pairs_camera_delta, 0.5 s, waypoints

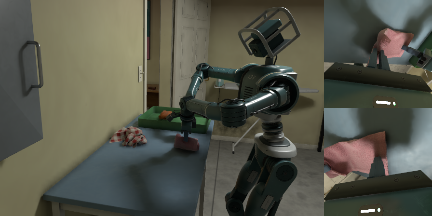R 137 166 1544, -6 98 -20, 7 21 98, 0. L 118 148 1367, 1 81 58, 10 -58 81, 7. Base. Camera 561, 2 -97 -25

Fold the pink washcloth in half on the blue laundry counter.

R: position x=+0 y=+3 z=+1 rotation rx=+0.2 ry=+0.0 rz=-0.2 grip=+1 | L: position x=-5 y=+47 z=-25 rotation rx=+3.9 ry=+0.2 rz=-0.6 grip=-2 | base forward=+0 left=+0 turn_left=+0.0
